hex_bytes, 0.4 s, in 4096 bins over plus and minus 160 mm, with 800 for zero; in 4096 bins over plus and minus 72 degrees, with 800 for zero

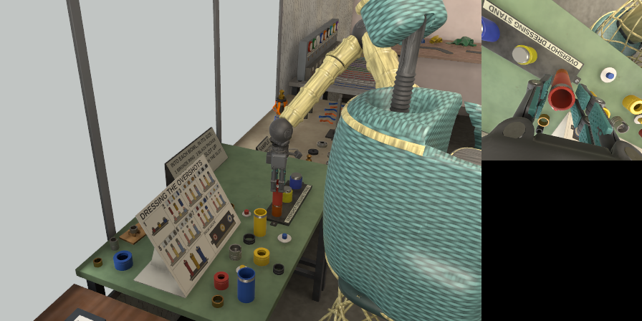R 147 909 1500, -1 100 1, -16 0 -99, 46. Base. Camera 1064, 0 47 88, 100 0 0

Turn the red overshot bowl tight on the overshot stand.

7F580A7FF7FC80952E96C800800800
